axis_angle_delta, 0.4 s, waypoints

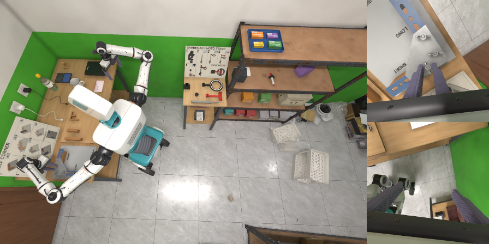R 349 -380 296, 0 0 -100, 0 -100 0, 128. L 453 461 83, 0 0 -100, 8 100 0, 23. Base. Camera -484 158 1425, 14 -32 -94, -91 -42 1

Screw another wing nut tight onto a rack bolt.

left position: 0.0 0.0 1.2; rotation: 0.00 0.00 1.00 30.5
